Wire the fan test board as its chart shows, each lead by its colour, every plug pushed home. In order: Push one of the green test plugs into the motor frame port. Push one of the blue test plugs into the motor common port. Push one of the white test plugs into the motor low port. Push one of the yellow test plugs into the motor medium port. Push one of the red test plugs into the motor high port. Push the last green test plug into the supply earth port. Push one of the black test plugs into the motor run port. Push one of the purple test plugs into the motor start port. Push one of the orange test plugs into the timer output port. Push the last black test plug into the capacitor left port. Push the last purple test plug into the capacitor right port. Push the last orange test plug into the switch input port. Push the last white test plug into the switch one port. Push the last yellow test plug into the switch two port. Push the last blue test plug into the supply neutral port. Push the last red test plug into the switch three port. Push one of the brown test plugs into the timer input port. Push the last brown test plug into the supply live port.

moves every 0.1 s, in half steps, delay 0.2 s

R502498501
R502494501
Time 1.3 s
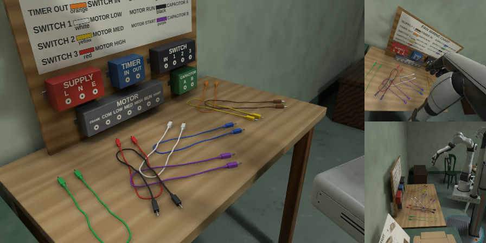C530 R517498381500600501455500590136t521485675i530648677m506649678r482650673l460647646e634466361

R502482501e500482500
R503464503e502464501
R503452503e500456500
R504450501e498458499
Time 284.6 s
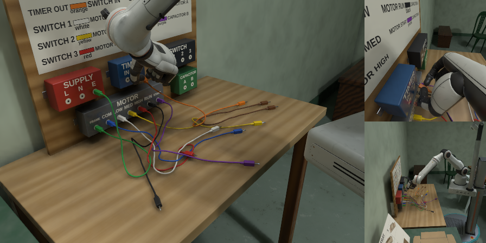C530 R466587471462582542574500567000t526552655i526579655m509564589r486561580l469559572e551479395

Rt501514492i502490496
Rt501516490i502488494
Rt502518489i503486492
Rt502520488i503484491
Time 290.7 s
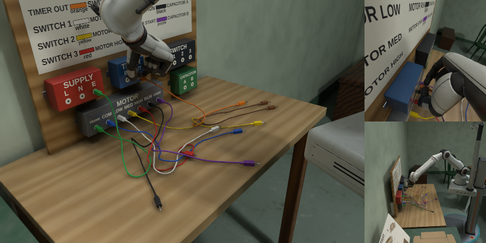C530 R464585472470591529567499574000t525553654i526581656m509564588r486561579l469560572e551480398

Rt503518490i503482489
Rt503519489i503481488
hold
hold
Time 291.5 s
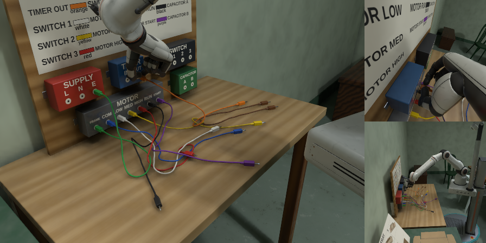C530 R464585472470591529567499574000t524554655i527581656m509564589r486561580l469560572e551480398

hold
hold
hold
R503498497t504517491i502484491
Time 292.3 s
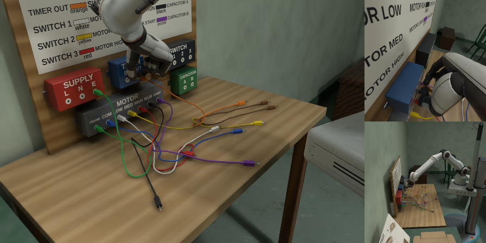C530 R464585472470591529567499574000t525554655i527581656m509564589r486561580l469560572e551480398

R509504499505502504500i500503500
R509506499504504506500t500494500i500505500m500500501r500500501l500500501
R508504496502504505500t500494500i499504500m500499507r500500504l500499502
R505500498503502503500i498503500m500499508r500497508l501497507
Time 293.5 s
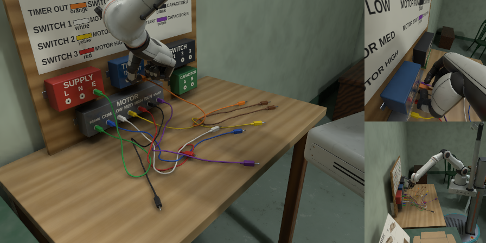C530 R465587472467589532569499572002t524550655i525585656m509562605r486557593l470555585e551479397

Rt500503500i500495500
Rt501502498i501497498l500500499
Rt501510494i502490493m500500497r500500496l500501497
Rt503517490i504483489m500500495l501501496
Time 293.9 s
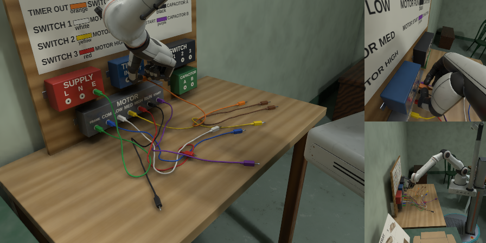C530 R465587472467589532569499572000t524552655i526581657m509562605r486557594l470556585e551479397

Rt502518490i504482489r500500496l501501496
Rt502519491i503480489m500500495r500500496l501501496
Rm500500496r500500496
Rm500500496r500501496l501501497
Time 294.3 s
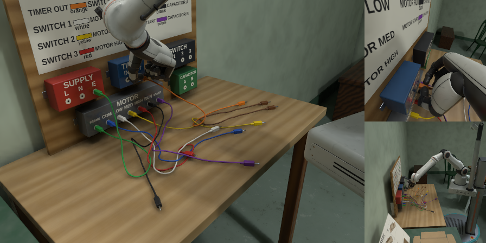C530 R465587472467589532569499572000t525553653i527581656m509562600r486557589l470557580e551479397

Ri504480488m500500496r500501496l500501497
Rm500500496r500501496l500501497
Rm500500496r500501496l500501497
Rm500501496l500501497
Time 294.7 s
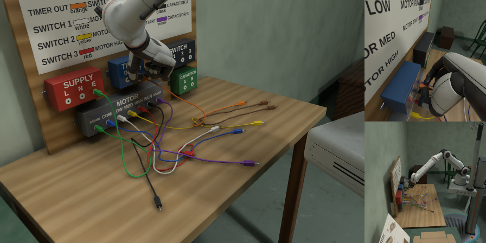C530 R465587472467589532569499572000t525553654i526581657m509562594r486558584l470558576e551479397

Rr499502498
R500498500
R497498501
R495498502
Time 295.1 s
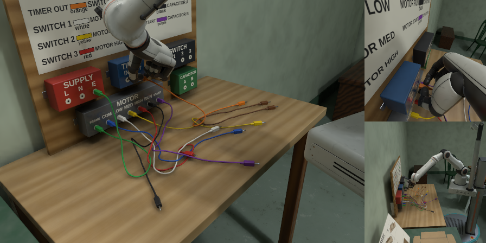C530 R465587472467589532569499572000t525554654i526581657m509563590r486560580l469559572e551480397

R492498504
R492498504
R490498505
R488498504
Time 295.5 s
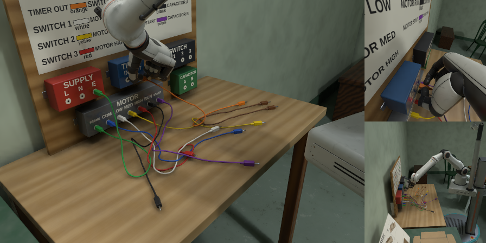C530 R465587472468589532570499572000t524554654i526581657m509563589r486560580l469559572e551480397

R488496504
R489498507
R487498508
hold
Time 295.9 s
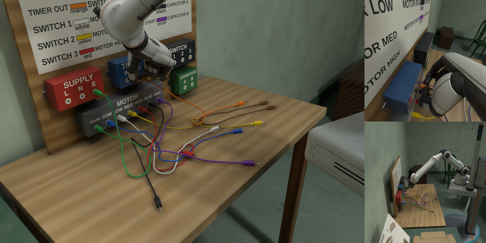C530 R464587472468589533570499572000t522554653i526581657m509563589r486560580l469559572e550481397

R489498507
R487498508
hold
hold
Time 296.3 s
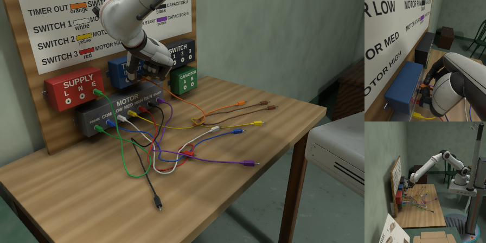C530 R464587472468589533570499572000t522554653i526582657m509563589r486560580l469559572e550482397

hold
R490500505
hold
hold
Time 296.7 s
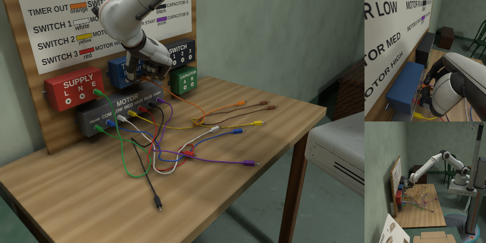C530 R463587473468589533570499572000t522554653i526582657m509563589r486560580l469559572e549482398

hold
hold
hold
hold
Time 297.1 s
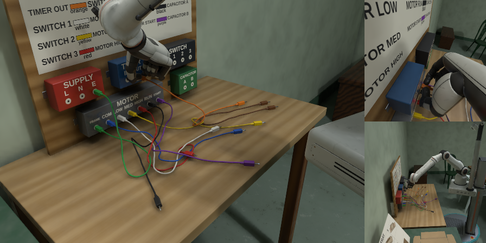C530 R463587473468589533570499572000t522554653i526582657m509563589r486560580l469559572e549482398

hold
R492496506
hold
R491494507
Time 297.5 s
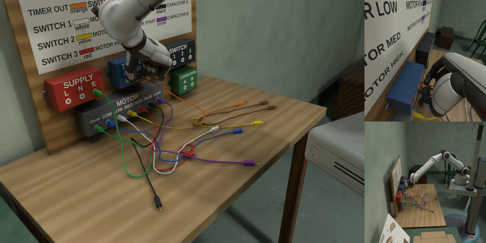C530 R463587473468589533570499572000t522554653i526582657m509563589r486560580l469559572e550482398

hold
R490496505
R492500499500500500500
R494504498
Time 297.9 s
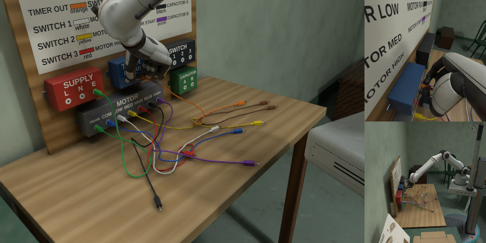C530 R462586474467589532570499572000t522554653i526582657m509563589r486560580l469559572e549482398

R496506501
R499506504
R500504506
R500502506
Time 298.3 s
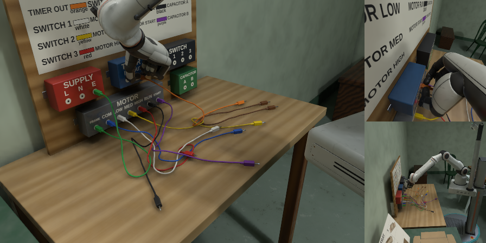C530 R462586474468589533570499572000t522554653i526582657m509563589r486560580l469559572e549482398

R499498504
R497500503
R496500501
hold
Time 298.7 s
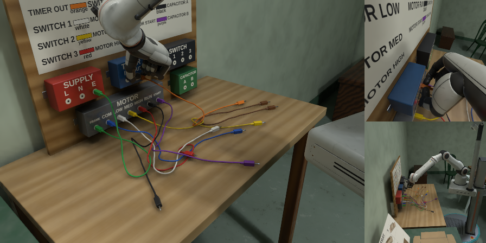C530 R462586474468589533570499572000t522554653i526581657m509563589r486560580l469559572e549482398

hold
hold
hold
hold
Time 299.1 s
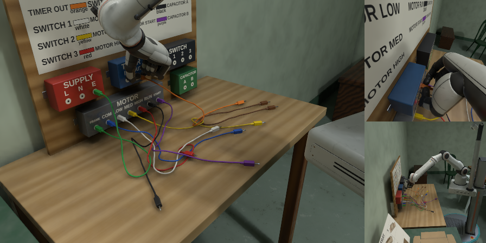C530 R462586474468589533570499572000t522554653i526582657m509563589r486560580l469559572e549482398

R503500503t503509496i502489495
R508500503t499500500i500499500
R508500503t500499500i500501500
Rt500498500i500502500
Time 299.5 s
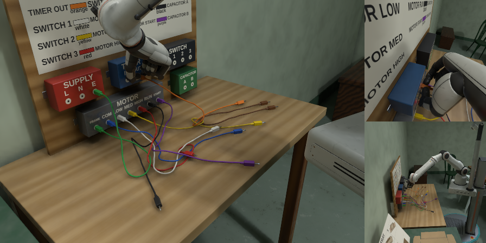C530 R462586474467589533570499572000t522554653i527581657m509563589r486560580l469559572e550482398

Rt500498500i499503500
Rt500498500i499503500
R504500501t501493501i499506500m500499506r500499502l501497503
R504498499t502492501i499505499m500499508r500497509l501496505
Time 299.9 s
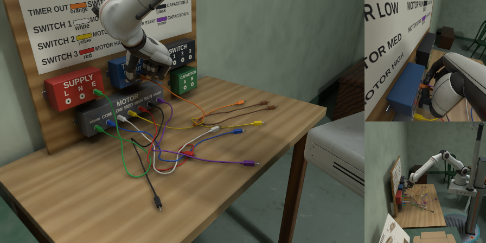C530 R463587474468589532570499572002t522550654i526584657m509563589r486560580l469559572e550482398

R505490498t502493501m500500509r500498508l501498507
R509482493t501499500m499500509r500499504l501499505
R518476485m499500507r500500503
R527472478m500500503r500500503l500500502
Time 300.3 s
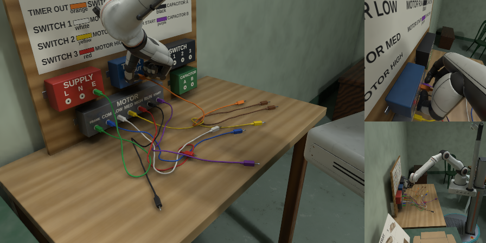C530 R463586474467589533570499572012t524542655i525589656m509562599r486558588l470556579e551480398

R530472474i500499500m500500502r500500503l500500503
R527478476r500500503
R518486485r500500503l501500503
hold
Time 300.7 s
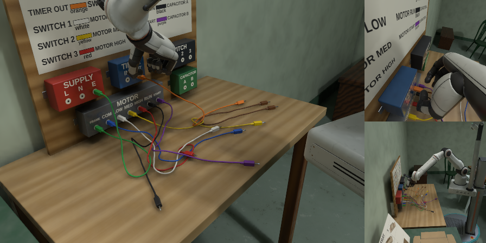C530 R469580469467589533569499572010t524544654i525589657m509562605r486557592l469555583e556474395

R503500499
hold
R503498497
R503496491498492499500
